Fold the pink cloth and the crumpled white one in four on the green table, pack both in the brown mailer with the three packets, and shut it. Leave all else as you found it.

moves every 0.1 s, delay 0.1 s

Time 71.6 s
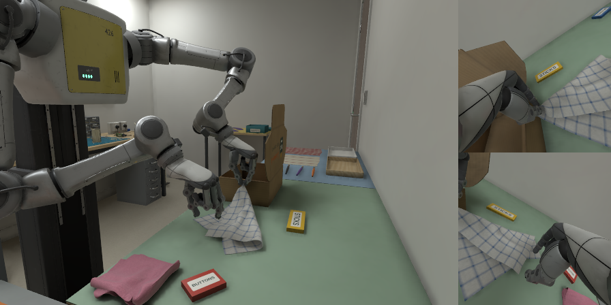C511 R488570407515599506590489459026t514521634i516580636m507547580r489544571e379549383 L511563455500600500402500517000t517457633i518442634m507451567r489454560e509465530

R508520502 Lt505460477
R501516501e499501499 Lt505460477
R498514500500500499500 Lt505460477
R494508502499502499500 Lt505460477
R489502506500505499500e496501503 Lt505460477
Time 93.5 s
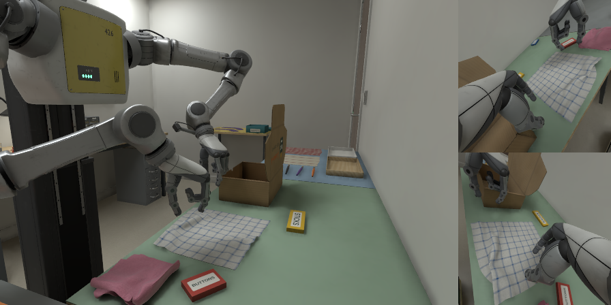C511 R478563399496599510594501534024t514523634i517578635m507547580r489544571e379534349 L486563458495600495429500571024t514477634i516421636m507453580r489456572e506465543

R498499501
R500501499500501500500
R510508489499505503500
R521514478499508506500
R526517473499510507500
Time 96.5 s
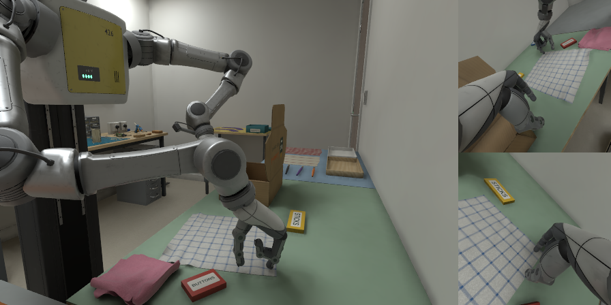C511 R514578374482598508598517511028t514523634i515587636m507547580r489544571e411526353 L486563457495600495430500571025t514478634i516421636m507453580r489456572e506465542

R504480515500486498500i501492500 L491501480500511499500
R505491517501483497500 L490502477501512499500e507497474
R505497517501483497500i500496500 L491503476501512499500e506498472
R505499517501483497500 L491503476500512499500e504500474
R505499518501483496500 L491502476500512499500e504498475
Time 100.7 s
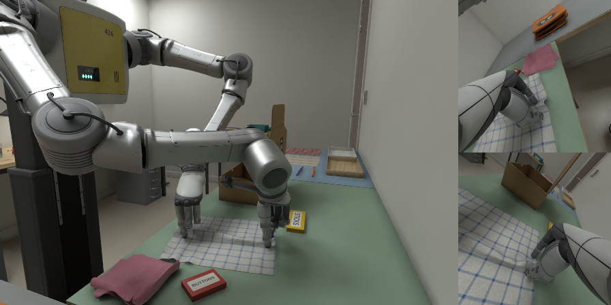C511 R525582402500600500537500593014t514526635i517565636m507547580r489544571e434515363 L472582411500600500497500600009t516467635i516431636m507453581r489456572e506476494

Ri500495500
Ri501494500 Lt502481494i503518495m500500498r500500498
Ri501494500 Lt504465485i506533486m500500496r500500497
Ri501493499 Lt506456475i509541476r500500497
Ri501492498 Lt505463478i507534479m500500497r500500497
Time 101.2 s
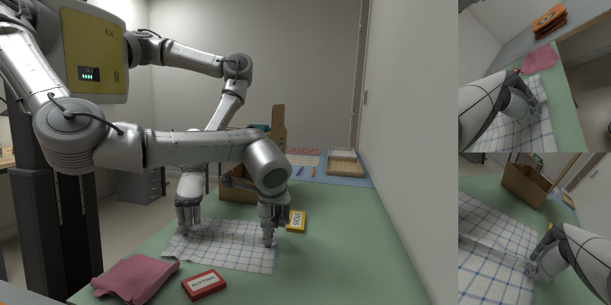C511 R525582402500600500537500593012t514525635i517561637m507547580r489544571e434515363 L472583411500600500497500600000t518456633i518441633m507453579r489456570e506476494

Ri501493498 Lt505463478m500500497r500500497
Lt505463478i508535479m500500497r500500497
Lt505463478m500500497r500500497
Rt501511498i501496499 Lt505462478i508536478m500500497r500499497
Rt503528492i504479490m500500497r500500497 Lt505462478m500500497r500499497
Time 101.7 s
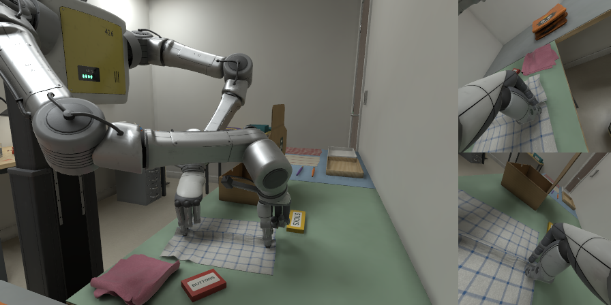C511 R525582402500600500537500593007t515527635i519552635m507547580r489544571e434515363 L472583411500600500497500600000t518455633i518440634m507452574r489456565e506476494

Rt505543482i507466478 Lt505462478i508537478m500500497r500499497
Rt506544478i509463472m500500496r500500497 Lt505462478m500500497r500499497
Rt506543478m500500497r500500497 Lt505462477m500500497
Rt506543479m500500497r500500497 Lt505461477i508537477m500499497r500499499
Rt506543478i509463472m500500497r500500497 Lt505461477
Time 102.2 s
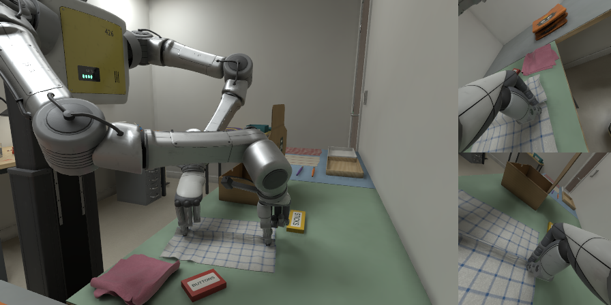C511 R525583402500600500537500593000t516536633i519548633m507547575r489544567e434516363 L472583411500600500497500600000t518456633i518441634m507452569r489454561e506476494

Rt506543478i509462472m500500497r500501497 Lt505461477
Rt506542478m500500497r500501497 L499501501t505461477
Rt506543477m500500497r500501497 Lt505461477
Rt506544477m500500497r500501497 Lt505461477
Rt506544477m500500497 Lt505461477
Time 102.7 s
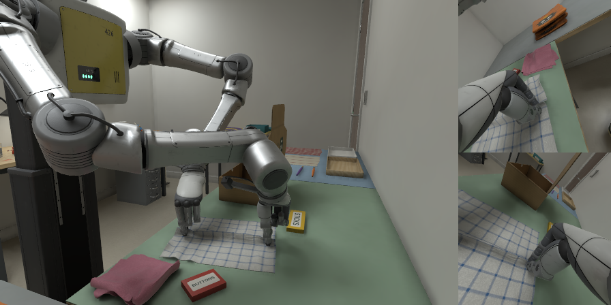C511 R525583402500600500537500593000t516537633i519549634m507547571r489545562e434516363 L472583411500600500497500600000t518456633i518441634m507451568r489454561e506476494

Rt506543477m500501498r500501499 Lt505461477
Rt506543477i509461471m500501498r500501499 Lt505461477
Rt506543477 Lt505461477
Rt506543477 Lt505461477
R498500500t506543477 Lt505461477
Rt506543477 Lt505461477
Rt506543477 Lt505461477
Rt506543477 Lt505461477
Rt506543477 L499501502t505461477
Rt506543477 Lt505461477
Rt506543477 Lt505461477
Rt506543477 Lt505461477
R499497500t506543477 L499498501t505461477
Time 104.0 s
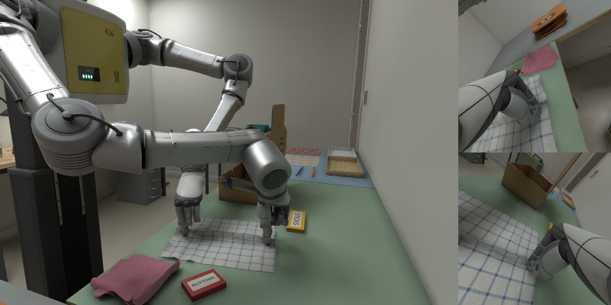C511 R525583402500600500537500593000t516537633i519549634m507548567r489546560e434516362 L472583411500600499497501600000t518456633i518441634m507451568r489454561e506476495

R499481500t506543477 L499482501t505461477
R499463500t506543477 L500464501t505461477e507464497
R498455500t506543477 L499454501t505461477e507454496
R498454501t506543477 L498454501t505461477e504455495
R499454501t506543477 L499454500t505461477
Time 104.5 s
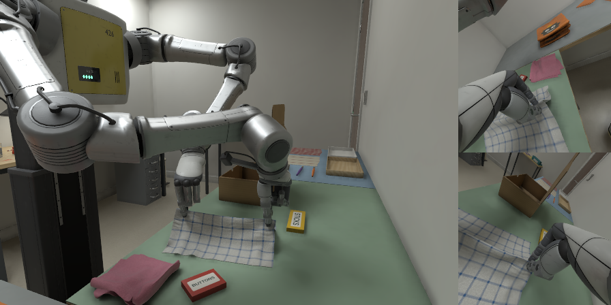C511 R525567402501600500537500593000t516537633i519549634m507548567r489546560e433513357 L472567411500600499497501600000t518456633i518441634m507451568r489454561e508463494

R500455501t506543477 L500455501t505461477
R500458506500502501500t506543477 L500458508500501501500t505461477
R501463511500503501500t506543477 L502463516500503500500t505461477
R502476520500505500500t506543477 L505477529500506500500t505461477e502475528
R503490526500508500500t506543477 L506491540501508500500t505461477
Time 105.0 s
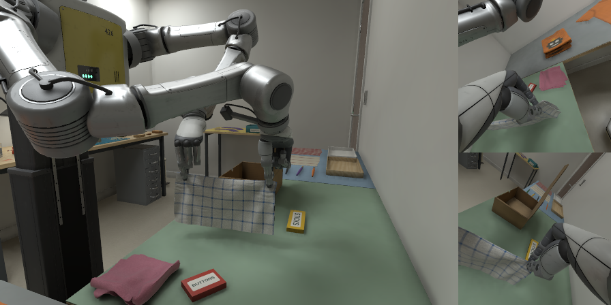C511 R526545405500600500541500591000t516537633i519549634m507548567r489546560e436505352 L473545416500600499500501600000t518456633i518441634m507451568r489454561e509441498

R503498530500509500500t506543477 L507498545501509500500t505461477
R502502528500508500500t506543477 L507502543500509501500t505461477
R500512520500506500500t506543477 L505514533500507501500t505461477
R498523508500505500500t506543477 L501525518501504500500t505461477
R493528489t506543477 L495529494501502500500t505461477
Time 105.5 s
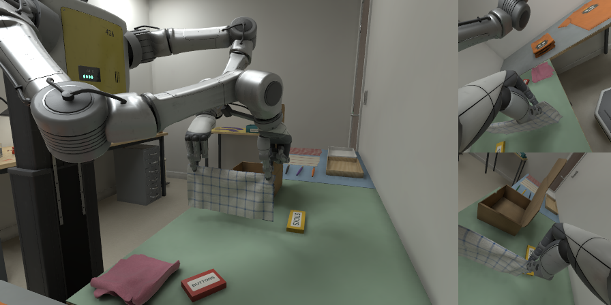C511 R527546417500600500552500585000t516537633i519549634m507548567r489546560e438509358 L476546436500600499513501599000t518456633i518441634m507451568r489454561e510440519

R489528472t506543477 L489528474t505461477
R487527466501500499500t506543477e490506493 L486528466t505461477e500528461
R486528467t506543477e481507487 L486528467t505461477
R486529468t506543477 L487528469t505461477
R486528469t506543477 L487528469t505461477
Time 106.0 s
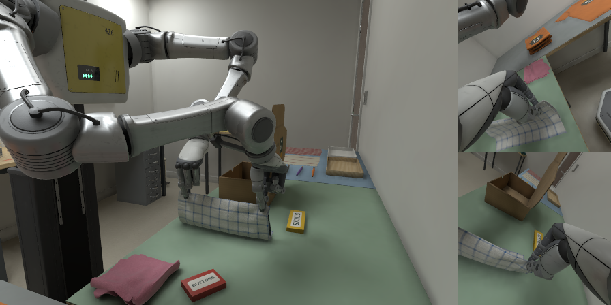C511 R521564403500600500554500584000t516537633i519549634m507548567r489546560e428514354 L471564423499600500515500599000t518456633i518441634m507451568r489454561e511455505

R487525469t506543477 L487525468t505461477
R486525466t506543477 L486524467t505461477
R486521464t506543477 L486521464t505461477
R486517466t506543477 L487518465t505461477
R491509480t506543477i509461471 L491510480t505461477e490511478
